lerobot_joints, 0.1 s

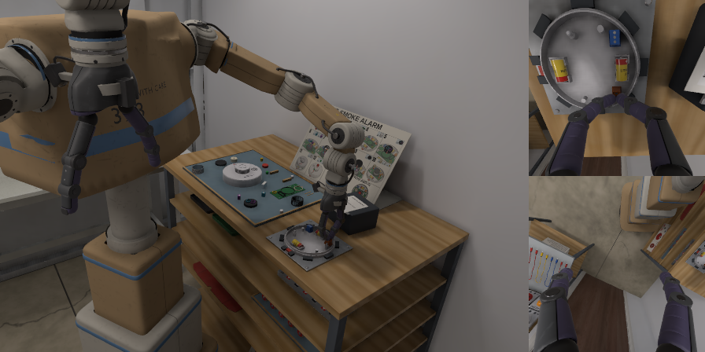R joints 151 41 -114 122 -84 47 73, 291 -288 464, 0 0 -100, 0 100 0, 126, tips 0 -74 146, 0 74 147. L joints 64 30 -87 55 -67 -12 -5, 437 330 42, 1 0 -100, 45 89 0, 0, tips 0 7 146, 0 -9 147. Torso joints 679. Base. Camera 657 -624 707, -37 81 -45, 90 44 5
{"right_j1.pos": 150.7, "right_j2.pos": 41.0, "right_j3.pos": -114.4, "right_j4.pos": 121.5, "right_j5.pos": -83.8, "right_j6.pos": 46.6, "right_j7.pos": 73.2, "right_grip.pos": 100, "right_thumb_x.pos": 0.0, "right_thumb_y.pos": -74.4, "right_thumb_z.pos": 146.1, "right_index_x.pos": 0.0, "right_index_y.pos": 73.7, "right_index_z.pos": 146.7, "left_j1.pos": 64.0, "left_j2.pos": 30.2, "left_j3.pos": -87.4, "left_j4.pos": 54.8, "left_j5.pos": -67.2, "left_j6.pos": -11.9, "left_j7.pos": -4.9, "left_grip.pos": 0, "left_thumb_x.pos": 0.0, "left_thumb_y.pos": 7.1, "left_thumb_z.pos": 146.4, "left_index_x.pos": 0.0, "left_index_y.pos": -8.9, "left_index_z.pos": 146.9, "t1.pos": 678.5, "forward.pos": 0.0, "left.pos": 0.0, "turn_left.pos": 0.0}

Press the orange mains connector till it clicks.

{"right_j1.pos": 150.6, "right_j2.pos": 40.9, "right_j3.pos": -114.5, "right_j4.pos": 121.3, "right_j5.pos": -83.8, "right_j6.pos": 46.6, "right_j7.pos": 73.1, "right_grip.pos": 100, "right_thumb_x.pos": 0.0, "right_thumb_y.pos": -74.4, "right_thumb_z.pos": 146.1, "right_index_x.pos": 0.0, "right_index_y.pos": 73.6, "right_index_z.pos": 146.8, "left_j1.pos": 63.5, "left_j2.pos": 29.5, "left_j3.pos": -87.8, "left_j4.pos": 53.0, "left_j5.pos": -66.2, "left_j6.pos": -11.6, "left_j7.pos": -5.9, "left_grip.pos": 0, "left_thumb_x.pos": 0.0, "left_thumb_y.pos": -0.8, "left_thumb_z.pos": 142.4, "left_index_x.pos": 0.0, "left_index_y.pos": 2.9, "left_index_z.pos": 141.4, "t1.pos": 678.4, "forward.pos": 0.0, "left.pos": 0.1, "turn_left.pos": 0.0}
